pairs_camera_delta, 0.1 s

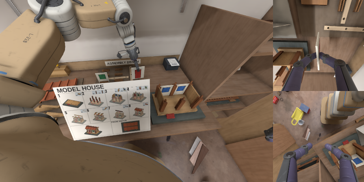R 383 132 232, 0 65 76, -90 -33 27, 34, tips 0 -25 146, 0 25 147. L 9 -142 586, 26 58 77, -19 -75 63, 0, tips 0 7 145, 0 -7 146. Base. Head 25 50. Camera 551, 0 -64 -77

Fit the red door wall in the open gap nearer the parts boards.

R: position x=-1 y=+0 z=-1 rotation rx=+0.1 ry=+0.0 rz=+0.0 grip=+1 thumb thumb_x=+0 thumb_y=+0 thumb_z=+0 index index_x=+0 index_y=+0 index_z=+0 | L: position x=-1 y=+0 z=-1 grip=+1 thumb thumb_x=+0 thumb_y=-26 thumb_z=-16 index index_x=+0 index_y=+38 index_z=-28 | base forward=+4 left=-20 turn_left=+1.3 | head pan=-0.2 tilt=+0.0
